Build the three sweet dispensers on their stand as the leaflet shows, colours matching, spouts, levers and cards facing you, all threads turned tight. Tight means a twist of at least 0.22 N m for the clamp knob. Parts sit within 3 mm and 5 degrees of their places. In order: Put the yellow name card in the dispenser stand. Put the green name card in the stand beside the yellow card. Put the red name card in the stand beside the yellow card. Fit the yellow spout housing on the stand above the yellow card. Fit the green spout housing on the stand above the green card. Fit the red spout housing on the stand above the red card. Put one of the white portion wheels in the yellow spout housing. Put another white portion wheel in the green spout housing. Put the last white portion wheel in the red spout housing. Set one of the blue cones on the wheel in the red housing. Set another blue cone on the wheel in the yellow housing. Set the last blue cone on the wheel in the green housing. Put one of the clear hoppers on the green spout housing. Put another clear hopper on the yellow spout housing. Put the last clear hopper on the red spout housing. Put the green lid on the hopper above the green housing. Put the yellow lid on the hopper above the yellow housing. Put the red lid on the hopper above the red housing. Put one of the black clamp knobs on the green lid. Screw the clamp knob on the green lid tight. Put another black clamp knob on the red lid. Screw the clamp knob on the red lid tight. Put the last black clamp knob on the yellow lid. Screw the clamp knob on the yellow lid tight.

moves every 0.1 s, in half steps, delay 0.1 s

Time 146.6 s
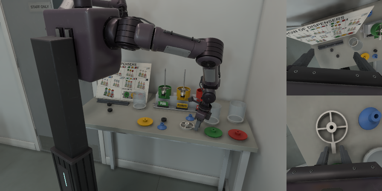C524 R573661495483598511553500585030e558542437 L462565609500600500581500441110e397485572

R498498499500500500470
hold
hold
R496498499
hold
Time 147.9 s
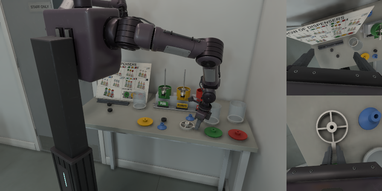C524 R573660495482598511553500585011e559541436 L462565609500600500581500441110e397485572

R502416513
R507404523
R509402530e507464511
R511404537
R513404544500508500500
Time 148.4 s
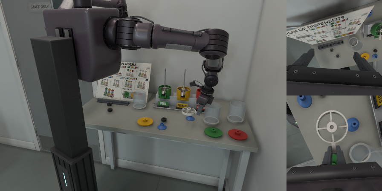C524 R575637500483598512553499585011e560532432 L462565609500600500581500441110e397485572

R516406547500534500500
R519410551500556500500
R520412553500568500500 L497498497
R521414558500574500500
R523418563499576502500e501476547
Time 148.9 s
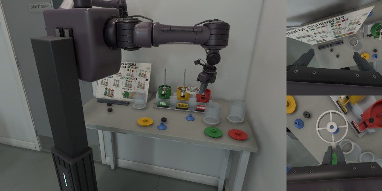C524 R581611514488598517581499559011e560525435 L462565609500600500581500441110e397485572

R526426568499574502500e497462565
R528434575498574499500e494452574
R530440575499572497500e488456585
R526454572501558498500e483466587
R522472560500542500500
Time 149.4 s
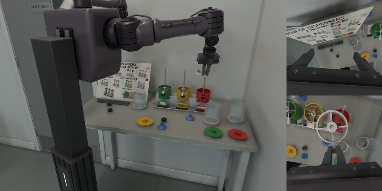C524 R589592533502598520600500492011e559515451 L463565609500600500581500441110e397485571

R516492541502522501500
R508510522
R502510507
R498504499501500498500
hold
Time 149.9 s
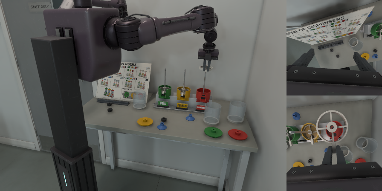C524 R593590544505598520596500472011e556514463 L462566609500600500581500441110e397485572

hold
R497502497
R499508497500502500500
R499512497
R497514497
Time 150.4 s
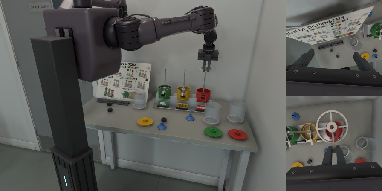C524 R594591544506598520596500471011e557514463 L462565609500600500581500441110e397485572

R497518497
R497522497
R497520497
R497516497
hold
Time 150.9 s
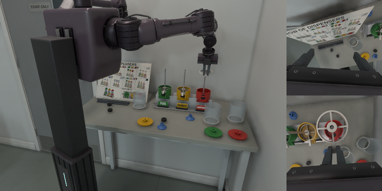C524 R594597544506598520596500471011e557517463 L462565609500600500581500441110e397485572

hold
R496498499
hold
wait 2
R497524497
R497554497
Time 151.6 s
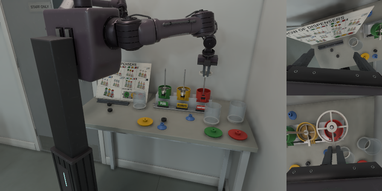C524 R594598544506598520596500471011e557518464 L462565609500600500581500441110e397485572

R496578499
R498590499
R499590497
R497582497e488538530
R497562497
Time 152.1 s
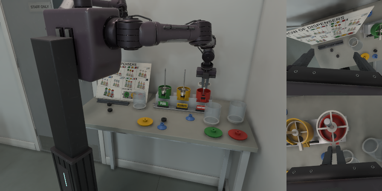C524 R594620544506598520596500471011e556528467 L463565609500600500581500441110e397485572

R497544497
R497530497
R497520497
R496508499
hold
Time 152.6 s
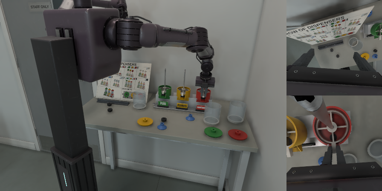C524 R594633544506598520596500471011e554534470 L462565609500600500581500441110e397485571

R497500497
hold
hold
hold
R496498499500500500513
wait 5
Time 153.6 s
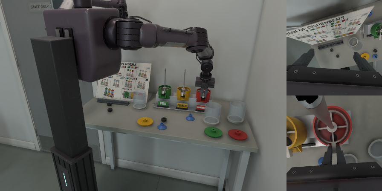C524 R593633544506598520596500471018e554534470 L462565609500600500581500441110e397485572

R496496492
R491484476
R484474459497494501500
R470482450487470502500
R459498452476444502500
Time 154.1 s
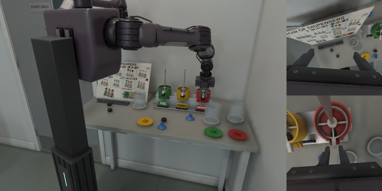C524 R592630540506598519596500473024e557532464 L462566609500600500581500441110e397485572

R456510462470432501500
R458516473469430498518
R459520478470428494500
R463520479472428489500e473492554
R467520478473430485500
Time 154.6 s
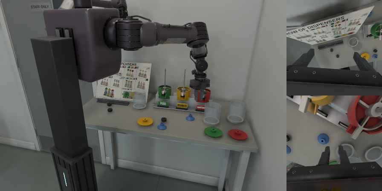C524 R581633530502600494594500535024e553529473 L463566610500600500581500441110e397485571

R469522479477430482500e480504535
R472524484480428478500e486514523
R475526487480432477500e489528513
R478528490487440477500e494530506
R479530493492452480500e495528503
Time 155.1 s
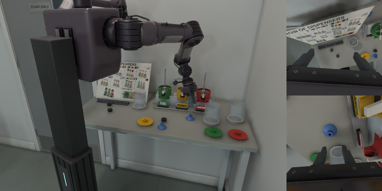C524 R573640526530594483550500587042e550530479 L462565609500600500581500441110e397485572

R483528494496472488500e496530499
R487526496499490497500e496528501
R493516496
hold
hold
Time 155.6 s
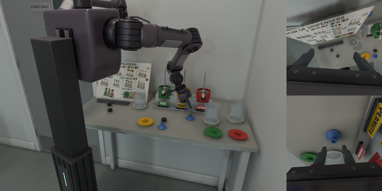C524 R570647525542590488528500596042e549536479 L462565609500600500581500441110e397485571

R499516497
R499532497
R497536497
R497530497501500498500
R499524497
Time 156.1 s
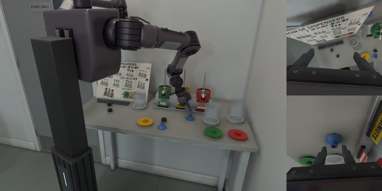C524 R569653525542590487528500596042e548540480 L462565609500600500581500441110e397485571

R498518499
R498508499
hold
hold
R501498498500500500460
R501498498500500500460
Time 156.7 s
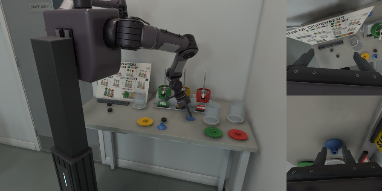C524 R569658525542590488528500596042e546543481 L462565609500600500581500441110e397485571

R499498497500500500460
hold
R499498497502500501471
hold
R499498497500500500500
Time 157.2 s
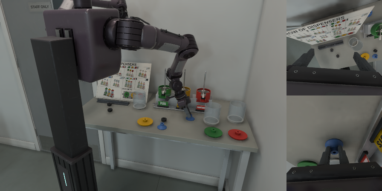C524 R569658525542590488528500596021e546543481 L462565609500600500581500441110e397485571

hold
hold
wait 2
R499480497
R500456500500498500500
R505428504500494500500
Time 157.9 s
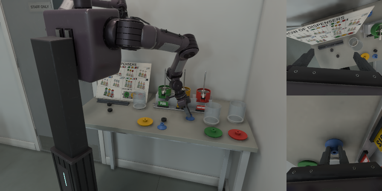C524 R569656525542590488528500596021e547542480 L462565609500600500581500441110e397485571

R509408510500488500500
R515398518500482500500e515436488
R520396522500480500500
R523396527500480500500
R526400530498478499500
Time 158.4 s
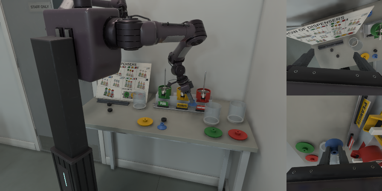C524 R573631530543590494515499599021e553525474 L462565609500600500581500441110e397485572

R528400535500478500500
R530402535500478500500
R533404541500478500500e492456506
R538406544500478500500e487458513
R540412549500478500500e484464518
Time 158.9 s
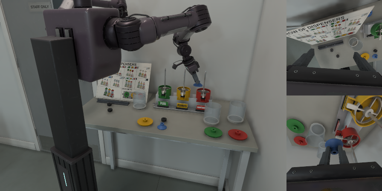C524 R582604540544590503494500600021e553511470 L462565609500600500581500441110e397485572

R545420553501480498500
R545438553501484498500
R542458550500488500500
R530486535
R517508518
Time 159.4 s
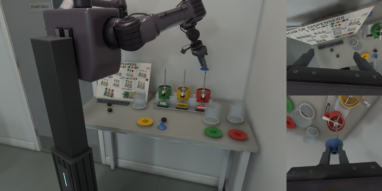C524 R594585555542590510477500597021e548505477 L462565609500600500581500441110e397485572

R507510504
hold
hold
hold
hold
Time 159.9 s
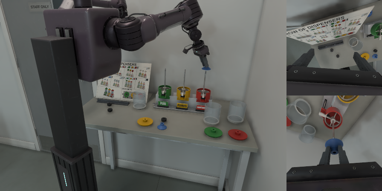C524 R597587558543590510477500597021e547507481 L462565609500600500581500441110e397485572

hold
hold
R497500497
hold
hold
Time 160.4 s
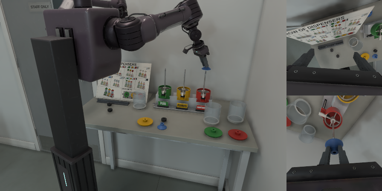C524 R597587558543590510477500597021e547507481 L462566609500600500581500441110e397485572

hold
R497504495
R497510495501500498500
R497512495
R497512495
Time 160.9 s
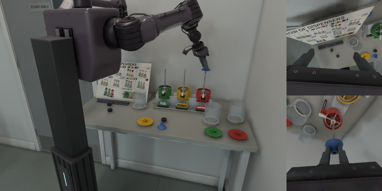C524 R597589558543590510476500597021e547508480 L462565609500600500581500441110e397485572

R497518495
R497522497
R497522497
R499518497
R499510497
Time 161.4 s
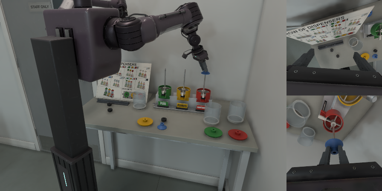C524 R596594557543590510477500597021e548510481 L462565609500600500581500441110e397485572

hold
hold
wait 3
R499496496
hold
hold
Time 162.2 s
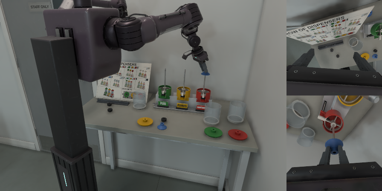C524 R597595557543590510477500597021e548511481 L462565609500600500581500441110e397485572

R497498495
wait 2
R497520497
R497546497
R499568497
R499578496e494558519
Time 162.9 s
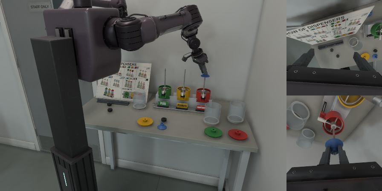C524 R596600557543590510477500597021e548514482 L462565609500600500581500441110e397485572

R497576495
R497566495
R499548496
R497534495
R497524495
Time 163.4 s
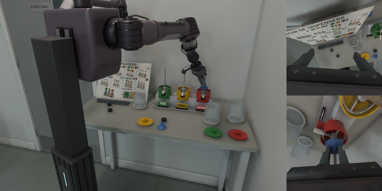C524 R597619557543590510477500597021e547526484 L462565609500600500581500441110e397485572

R499518496
hold
R497500495
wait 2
R499498496
R499498496500500500515
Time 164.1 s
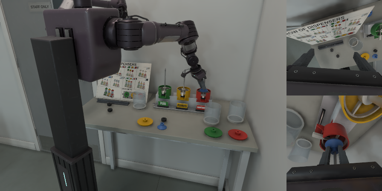C524 R597623557543590510476500597021e546528485 L462565609500600500581500441110e397485572

hold
hold
hold
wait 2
R497494497
R487472496
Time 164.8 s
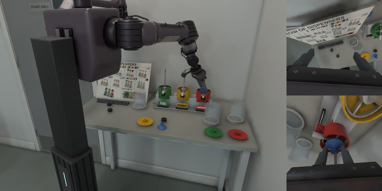C524 R597624557543589510477500597036e546528485 L462565609500600500581500441110e397485572

R475448492500500500506
R458432480
R444430466500498500500
R430450451500496500500
R420476437500494500500
